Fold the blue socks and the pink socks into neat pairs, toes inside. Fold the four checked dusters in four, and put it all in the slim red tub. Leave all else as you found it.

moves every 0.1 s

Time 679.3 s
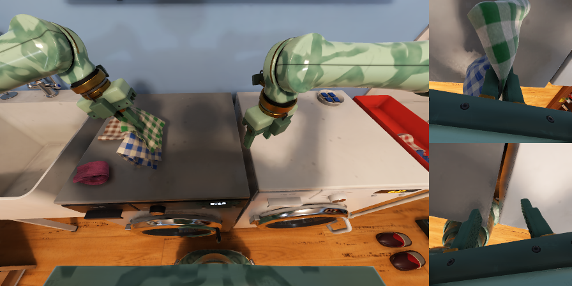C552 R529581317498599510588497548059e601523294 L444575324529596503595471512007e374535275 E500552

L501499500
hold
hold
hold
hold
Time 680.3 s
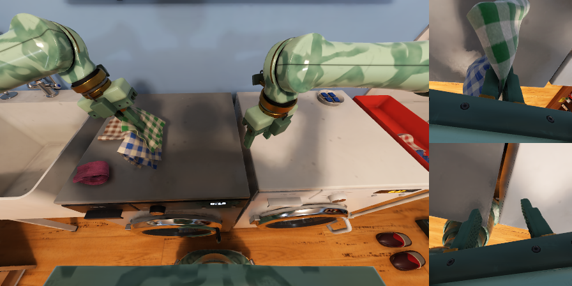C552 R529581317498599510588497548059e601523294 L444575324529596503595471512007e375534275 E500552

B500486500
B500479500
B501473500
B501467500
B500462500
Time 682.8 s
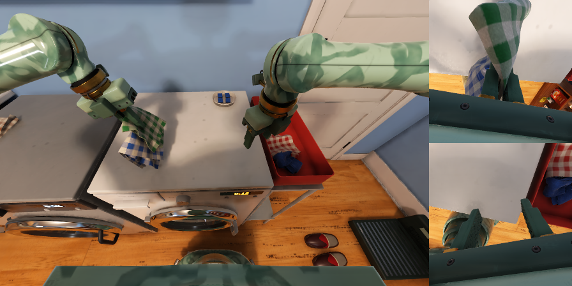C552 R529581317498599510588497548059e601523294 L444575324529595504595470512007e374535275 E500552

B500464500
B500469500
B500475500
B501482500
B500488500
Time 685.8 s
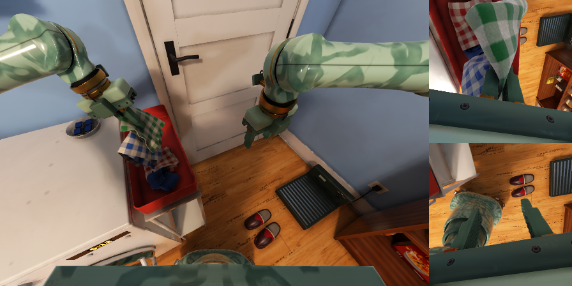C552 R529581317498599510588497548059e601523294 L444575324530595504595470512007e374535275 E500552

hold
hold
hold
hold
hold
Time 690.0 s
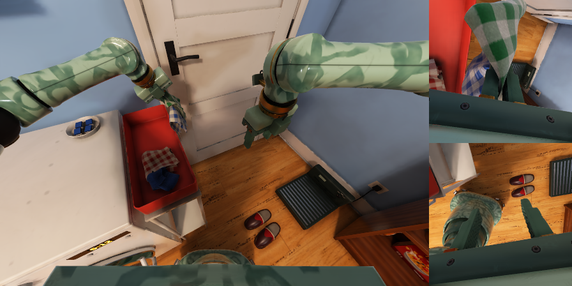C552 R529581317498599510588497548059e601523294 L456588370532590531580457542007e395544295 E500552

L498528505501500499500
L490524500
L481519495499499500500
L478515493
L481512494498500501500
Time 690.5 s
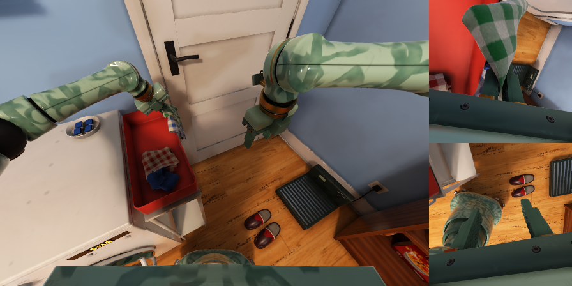C552 R529581317498599510588497548059e601523294 L450600370532590531580457543007e393550292 E500552

L487509496
L492506497
L495502498500499500500
L498500499
hold
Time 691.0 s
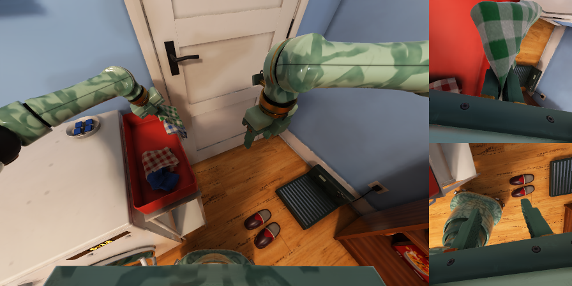C552 R529581317498599510588497548059e601523294 L446603368531590530580458543007e391551290 E500552

hold
hold
hold
hold
hold
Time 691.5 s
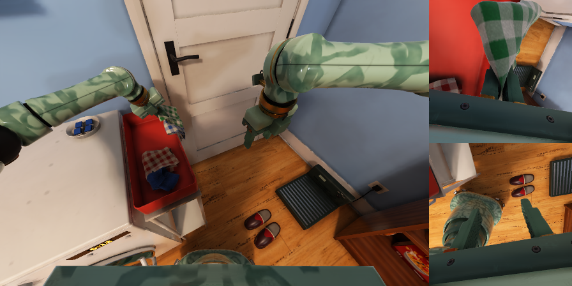C552 R529581317498599510588497548059e601523294 L446603368531590530580458544007e391551290 E500552

hold
hold
hold
L497502498499500501500
L493506496
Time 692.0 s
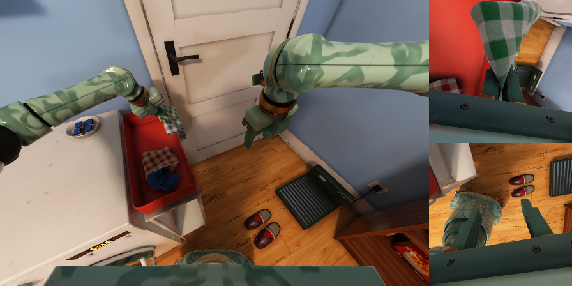C552 R529581317498599510588497548059e601523294 L446603368531590529580459544007e391551290 E500552

L489510495498500502500
L487512494497500503500
L486514493497499504500
L486514493497499504500
L486513493497500503500
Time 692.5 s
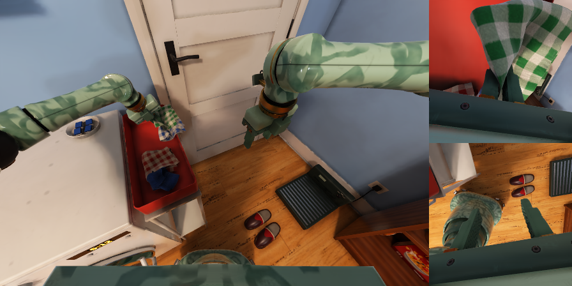C552 R529581317498599510588497548059e601523294 L439610365525594525582466546007e389553289 E500552

L485513493497500503500
L485514493497499504500
L486513494496499505500
L486513494495500505500
L486513494495500505500
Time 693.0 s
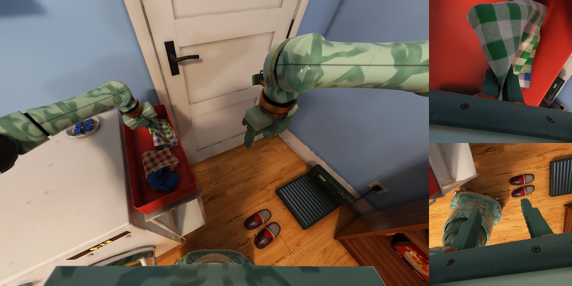C552 R529581317498599510588497548059e601523294 L431617362518597518584475549007e389554288 E500552

L486513494495499506500
L486512495495499506500
L487510496495500506500
L489508496495500505500
L491505497496499504500
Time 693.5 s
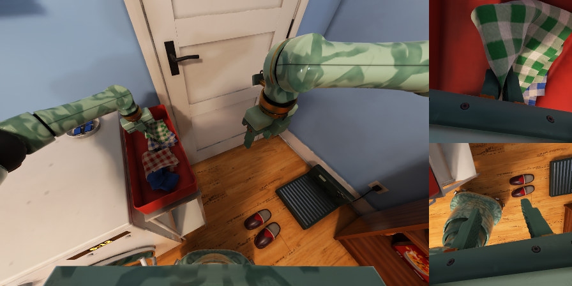C552 R529581317498599510588497548059e601523294 L424623360509599509585488551007e391555289 E500552

L493504498497499503500
L496503499
hold
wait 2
L497501501499500502500
L495500503499500503500
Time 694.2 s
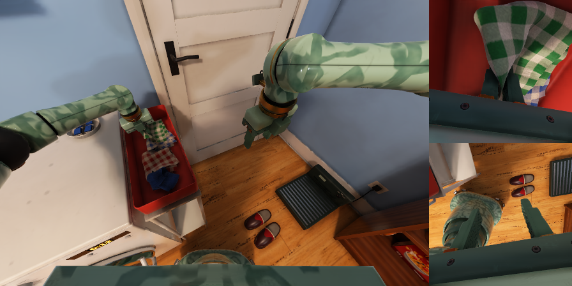C551 R529581317498599510588497548059e601523294 L422624360506600507585491552008e392555291 E500552

L495500504498500504500
L495500504
L497500503499500502500
hold
hold
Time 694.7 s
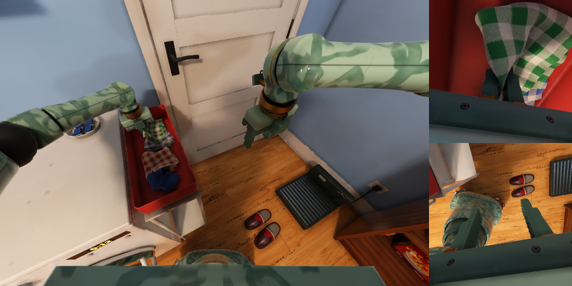C551 R529581317498599510588497548059e601523294 L421624361503600504586495551007e395555292 E500552

hold
L497501499500500501504
L495501497500500501516
L494500497
L495499497500500501512
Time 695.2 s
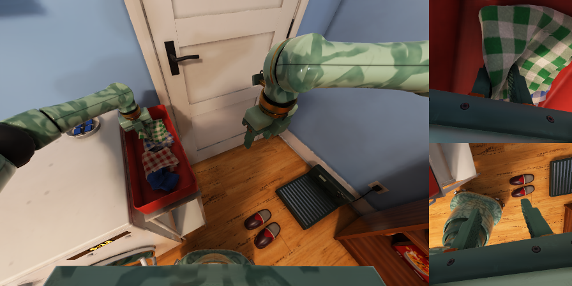C552 R529581317498599510588497548059e601523294 L420624361502600504586496551023e394555292 E500552

L496499497
L495499496500500501512
L495499496
L495498496
L496492497
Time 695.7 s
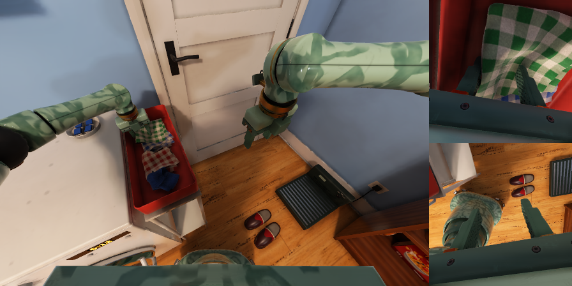C552 R529581317498599510588497548059e601523294 L417624359501600504586497551047e391554290 E500552

L497485498
L497481498e494486499
L497480497e494486499
L497477497e494488498
L497473497
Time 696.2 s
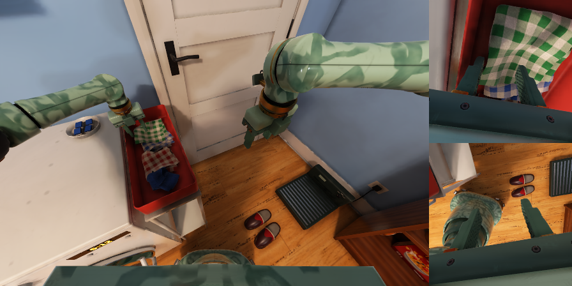C552 R529581317498599510588497548059e601523294 L415616358500600504586497551047e388549289 E500552

L497470497
L497472497
L498482498
hold
hold
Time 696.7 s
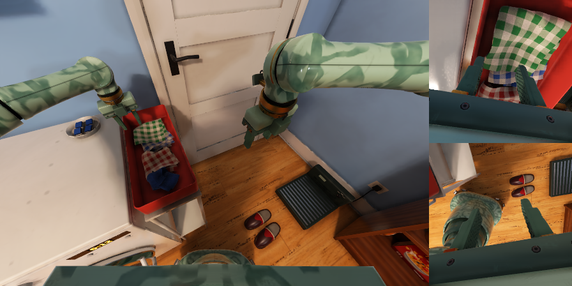C552 R529581317498599510588497548059e601523294 L414603357501600504586497552047e386544288 E500552

hold
L502494494499503500500
L503488487499507500500
L505482481499511500500
L506478477499514501503
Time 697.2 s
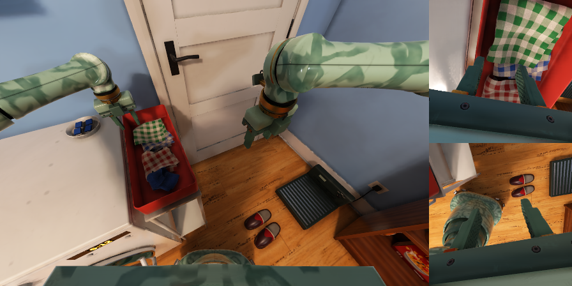C552 R529581317498599510588497548059e601523294 L415600353501600503589498546047e383542285 E500552

L506476476499515501500
L506477475498515500500
L505479478498514500500
L504483481498512500500
L504487486499508500500
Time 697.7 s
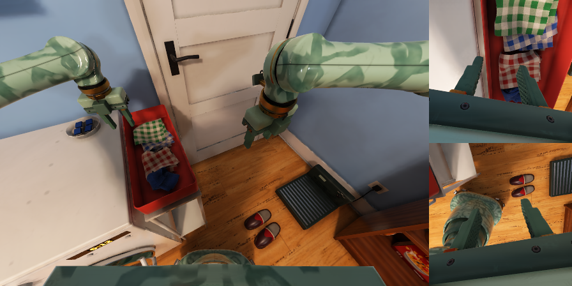C552 R529581317498599510588497548059e601523294 L418588341500600501598500519050e378537280 E500552

L503491490499505500500
L501495495499503500500
hold
hold
hold
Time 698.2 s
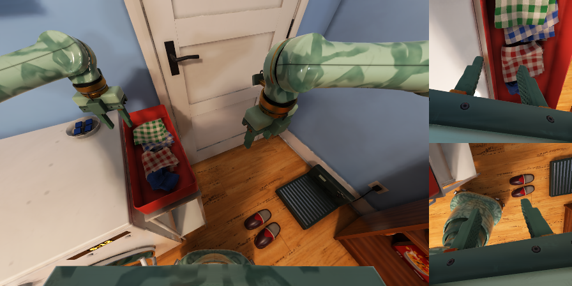C552 R529581317498599510588497548059e601523294 L418586338500600500599500514050e377536279 E500552

B500500501
B499502508
B497505522
B495509538
B493512552
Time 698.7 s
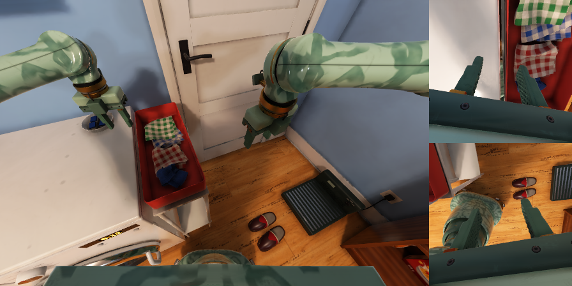C552 R529581317498599510588497548059e600523294 L418586338500600500599500514050e377536279 E500552

B492515563
B491516569
B490517572
B490517570
B491516566
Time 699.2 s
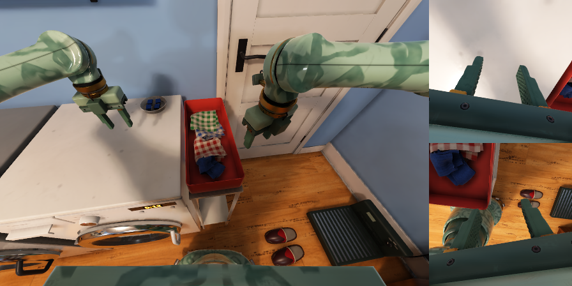C552 R529581317498599510588497548059e604523292 L418586338500600500599500514050e380536282 E500552

B492513557
B494510544
B496507529
B499503514
B500502503
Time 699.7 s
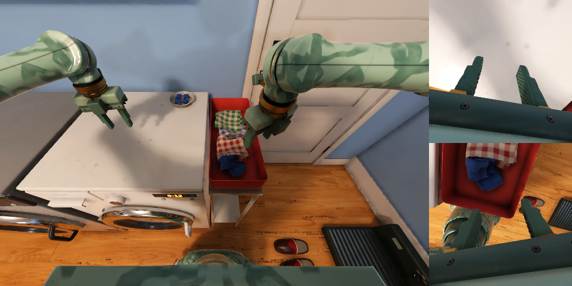C551 R529581317498599510588497548059e601523294 L419586338501600500599499514050e378536279 E500552

B500504499
B500508499
B500512500
B500516500
B500519500
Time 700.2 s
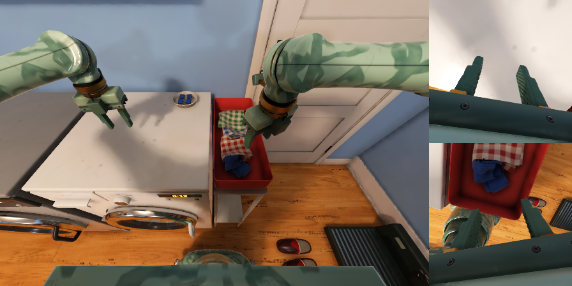C552 R529581317498599510588497548059e601523294 L418586338500600500599500514050e377536279 E500552

B500522500
B500526500
B499529500
B499533500
B500535500
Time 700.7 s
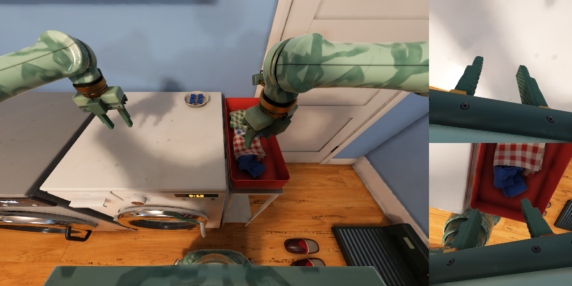C551 R529581317498599510588497548059e603523294 L418586338500600500599500514050e379536279 E500552

B500538500
B500541500
B500544499
B499547499
B499549500
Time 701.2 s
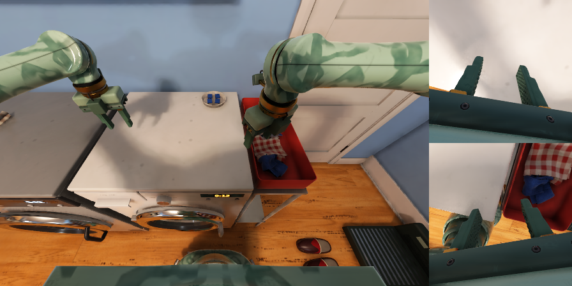C552 R529581317498599510588497548059e601523294 L418586338500600500599500514050e377536279 E500552

B499551500
B500553500
B500556500
B500557500
B499559500
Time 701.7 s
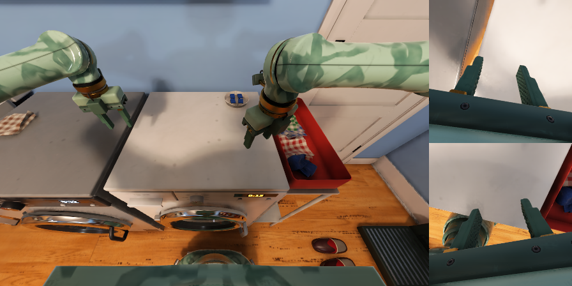C552 R529581317498599510588497548059e604523294 L419586338500600500599500514050e380536279 E500552

B499560500
B499561499
B499562499
B500564500
B500564500
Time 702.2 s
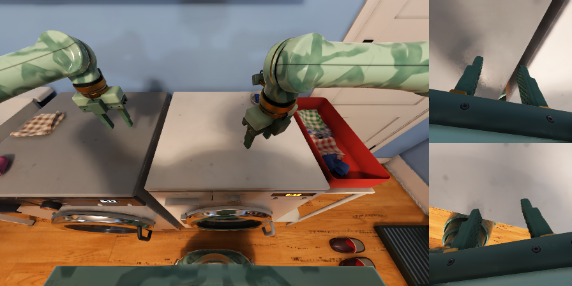C551 R529581317498599510588497548059e604523294 L418586338500600500599500514050e381536279 E500552

B499564500
B499565500
B499565500
B500565500
B500565500
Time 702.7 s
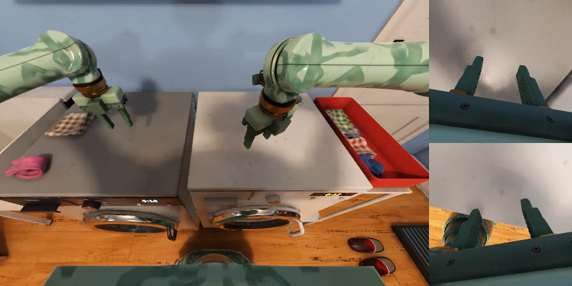C551 R529581317498599510588497548059e604523294 L418586338500600500599500514050e381536279 E500552

B499564499
B499563499
B499561500
B500561500
B500559500
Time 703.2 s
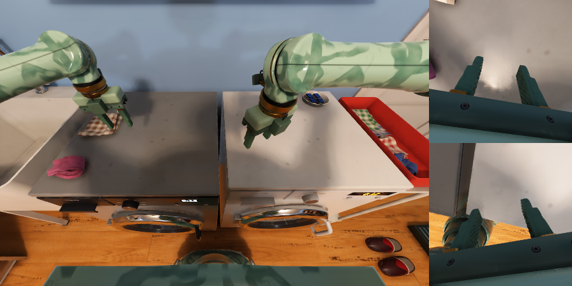C552 R529581317498599510588497548059e604523294 L418586338500600500599500514050e380536279 E500552

B499558500
B499556500
B499554500
B500553500
B500550500
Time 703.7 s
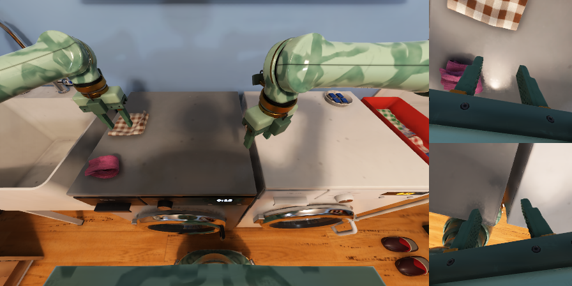C552 R529581317498599510588497548059e604523294 L418586338500600500599500514050e380536279 E500552

B500547499
L501499499 B499545500
B499543500
B500540500
B500537500
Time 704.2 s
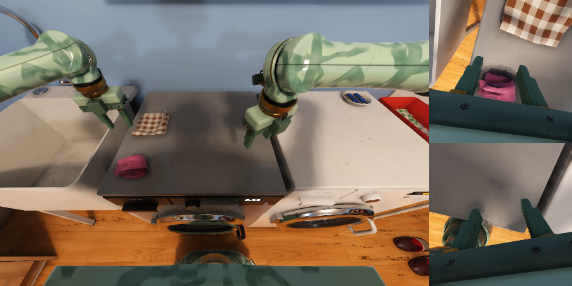C551 R529581317498599510588497548059e601523295 L419586338500600500599500514050e378536279 E500552

B500534500
B499530500
B499527500
B500524500
B500521499
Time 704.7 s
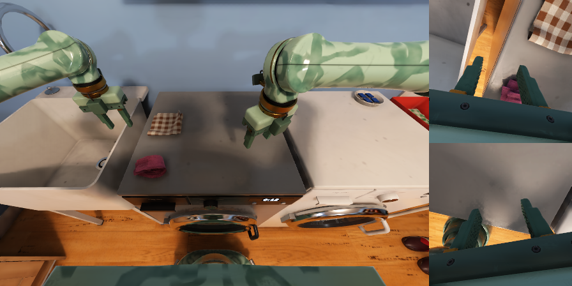C551 R529581317498599510588497548059e602523294 L419586338500600500599500514050e378536279 E500552

B500517500
B500513500
B500509500
B500506500
hold
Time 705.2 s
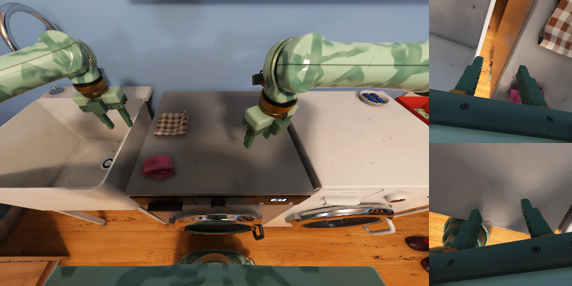C552 R529581317498599510588497548059e601523294 L419586338500600500599500514050e377536279 E500552

hold
hold
hold
hold
R494501499500501500503 L501500501500504500500
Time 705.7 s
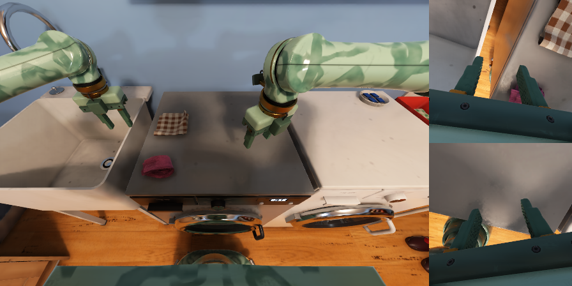C552 R529581317498599510588497548060e601523294 L419586338500600500599500514050e377536279 E500552

R487502498499502500500 L503500503500509500503
R481503498499503501500 L505500505501513500500
R476504498499503501500 L506500506501516500500
R474505497499503501500 L507500506501517501500
R474505497499504501500 L507501507501518501504
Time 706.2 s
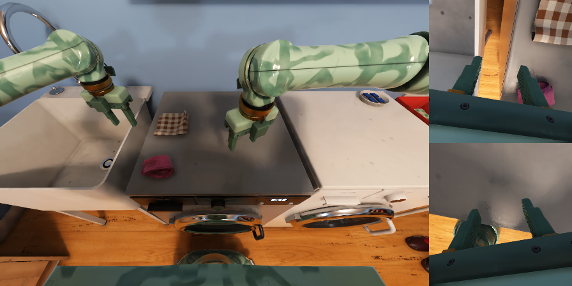C552 R518583316498600508590499543062e592522299 L421586341499600501599501487058e380537282 E500552

R474504497498504501503 L507501507500518500500
R473504497498504501500 L507500507500518500500
R473504497499504501500 L507500506501518500500
R474505497499503501500 L507501506501518500504
R474505497499503501500 L507501506501517500500
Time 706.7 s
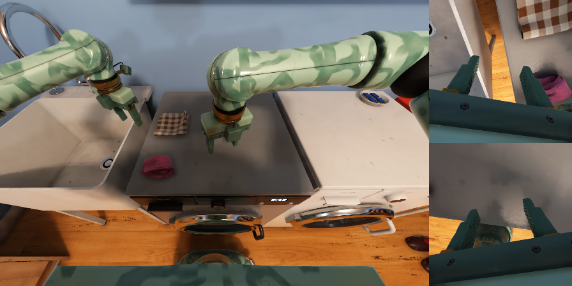C551 R503586315497600505593501537065e578522304 L425587345500600501589501455061e383539286 E500552

R474505498499504501503 L507500507501517500500
R474504498499504501500e478505505 L506500507501518500500
R474504497499504502500e478506504 L507500507501518501503
R474504497499503502500e478505503 L507501506501517501500
R474504497499503501500e476506503 L507500506501517500500
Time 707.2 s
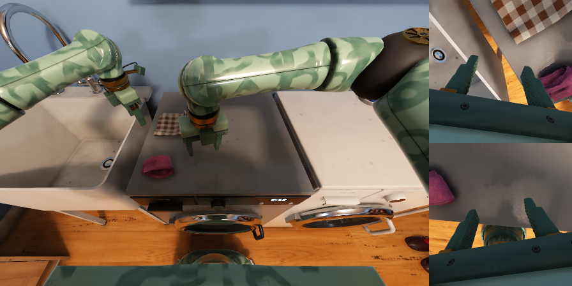C552 R489589314495600503595503530068e565524307 L429588349499600502570502429064e387541289 E500552

R474505497499504501500e475505502 L506501507501517500500
R473505497498504501504 L507501507501518500504
R474504498499504501500 L507500507501518500500
R474504497499504501500 L507500506501518500500
R474504497499503501500 L507500506501518501500
